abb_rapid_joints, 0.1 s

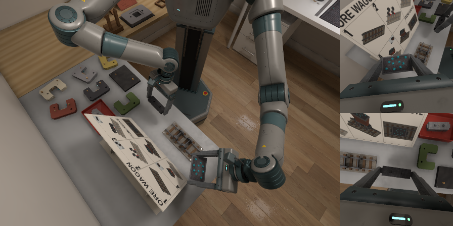R joints 90 17 -109 121 -111 85 138, 499 -52 95, 22 -14 -96, -51 -86 1, 113. L joints 56 25 -29 66 -101 93 -63, 753 180 156, 6 -66 -75, -100 -9 0, 91. Torso joints 764. Base. Camera 879 108 832, -43 -11 -90, -29 96 3
T_ROB_R: MoveAbsJ [90.0,16.8,-109.4,120.5,-110.8,84.9,138.0], vmax, fine, tool0;
T_ROB_R: g_MoveTo 113.3;
T_ROB_L: MoveAbsJ [55.6,25.1,-28.7,65.9,-100.7,93.0,-63.0], vmax, fine, tool0;
T_ROB_L: g_MoveTo 91.5;
Set_torso [764.3];
Set_base [0.0,0.0,0.0];

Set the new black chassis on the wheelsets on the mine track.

T_ROB_R: MoveAbsJ [89.6,8.5,-108.0,111.1,-108.6,84.2,136.3], vmax, fine, tool0;
T_ROB_R: g_MoveTo 108.4;
T_ROB_L: MoveAbsJ [55.6,25.1,-28.5,66.0,-100.7,93.2,-62.9], vmax, fine, tool0;
T_ROB_L: g_MoveTo 86.6;
Set_torso [762.9];
